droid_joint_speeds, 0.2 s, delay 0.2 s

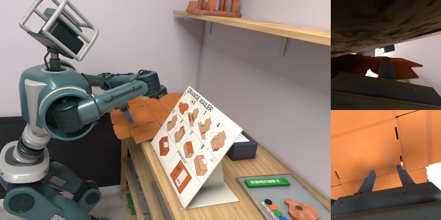R joints 105 -8 -100 102 80 -87 119, 362 106 850, 42 -6 -91, -14 -99 0, 60. L joints 72 31 -61 21 143 -92 56, 628 258 862, 14 -96 -24, 91 3 42, 0. Torso joints 262. Base. Camera -28 -1097 1408, 41 84 -37, 91 -41 8

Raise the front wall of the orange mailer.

[0.00, -0.06, -0.19, -0.16, -0.29, 0.03, -0.04, 0.46, 0.00, 0.01, 0.00, 0.01, 0.00, 0.00, 0.00, 1.00, -0.001, 0.000, 0.000, 0.00]
